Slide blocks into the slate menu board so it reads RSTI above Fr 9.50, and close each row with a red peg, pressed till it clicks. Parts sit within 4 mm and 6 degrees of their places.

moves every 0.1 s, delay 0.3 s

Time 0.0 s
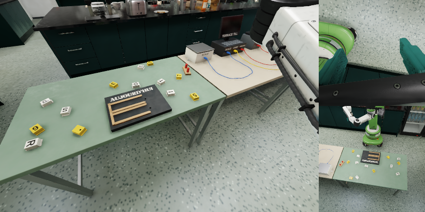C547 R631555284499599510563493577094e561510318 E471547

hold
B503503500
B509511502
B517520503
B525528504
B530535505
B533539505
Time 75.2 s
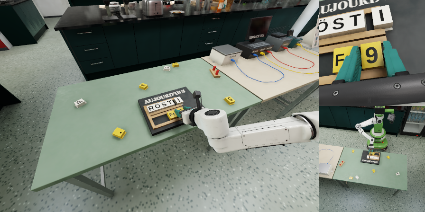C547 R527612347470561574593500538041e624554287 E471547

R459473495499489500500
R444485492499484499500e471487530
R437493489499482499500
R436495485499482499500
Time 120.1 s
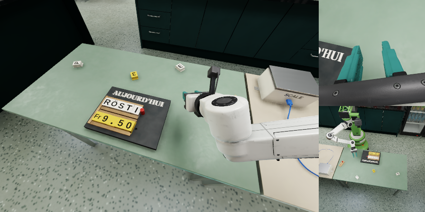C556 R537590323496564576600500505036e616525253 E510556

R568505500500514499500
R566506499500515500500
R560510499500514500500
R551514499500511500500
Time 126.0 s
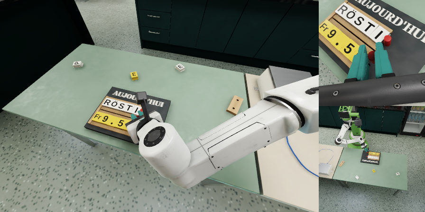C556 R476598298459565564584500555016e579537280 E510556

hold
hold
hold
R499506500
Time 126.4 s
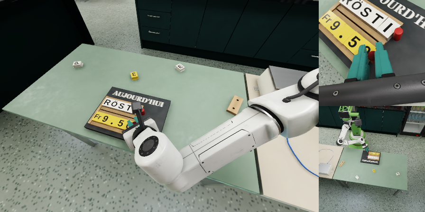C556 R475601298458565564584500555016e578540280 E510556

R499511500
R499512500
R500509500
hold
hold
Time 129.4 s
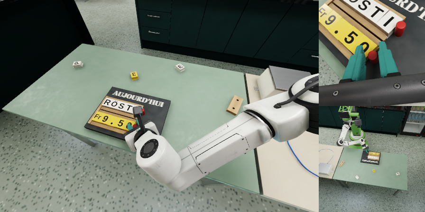C556 R475602298458565564584500555026e578541279 E510556

R501491498e510526492
Re510541489
Re508543487
Re506543485
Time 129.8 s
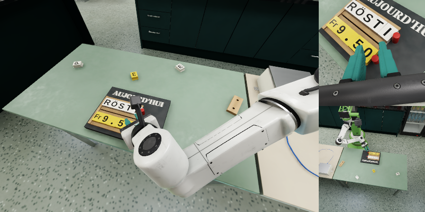C556 R476592296458565564584500555026e582540278 E510556

Re503544483
Re501543482
Re498542481
Re496541480
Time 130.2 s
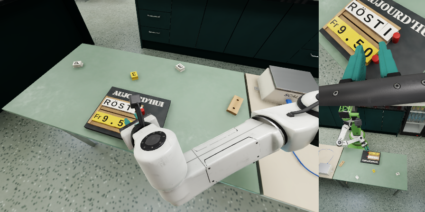C556 R476592296458565563583500555026e584558272 E510556

Re493540478
Re491539477
Re488538476
Re486536476
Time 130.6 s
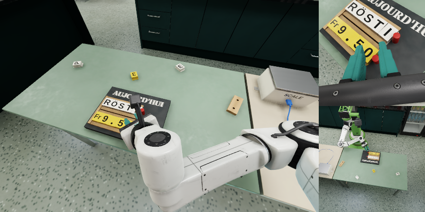C556 R476592296458565564583500555026e582575263 E510556

Re484534475
R500499500e481533474
Re479531474
Re478529474
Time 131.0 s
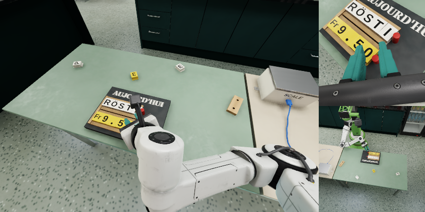C556 R476592296458565564583500555026e577590253 E510556

Re476526474
Re475524474
Re474522474
Re473519474
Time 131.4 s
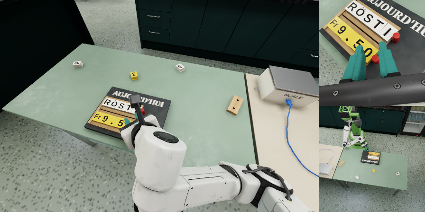C556 R476592296458565564583500555026e568603242 E510556

Re473516476
Re474513477
Re475511479
Re477509481
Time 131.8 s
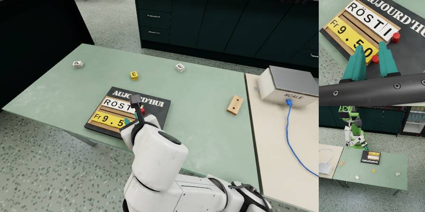C556 R476592296458565564583500555026e556611231 E510556

Re479507484
R500499500500500500524e482505486
R505488493e492501498
R511473483
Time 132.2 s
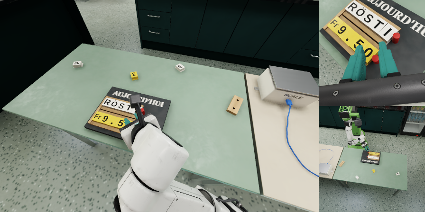C556 R476592296458565564583500555026e547615223 E510556

R513469481
R509475485e488497509
R506485492e481501498
Re487501496
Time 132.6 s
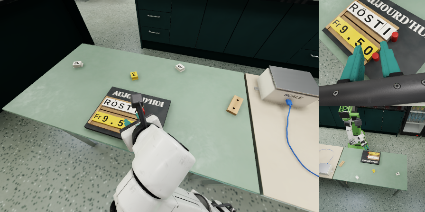C556 R479584291458565564583500555044e545614226 E510556

R501499499
hold
hold
hold
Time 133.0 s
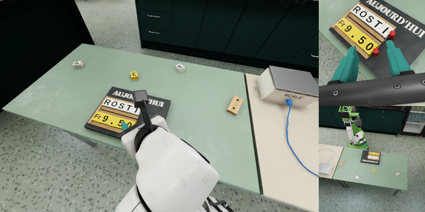C556 R481580289458565563583500555050e540614225 E510556

hold
hold
hold
hold
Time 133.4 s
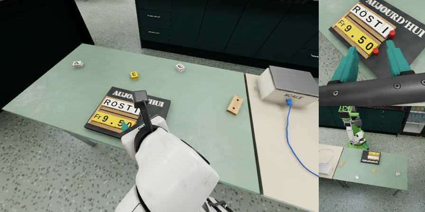C556 R481580288458565564583500555050e540614225 E510556

hold
hold
hold
hold
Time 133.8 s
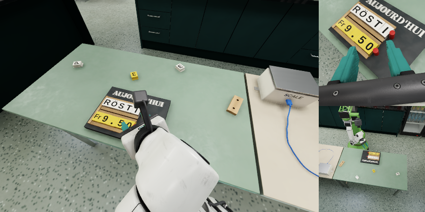C556 R481580288458565564583500555050e540614225 E510556

done
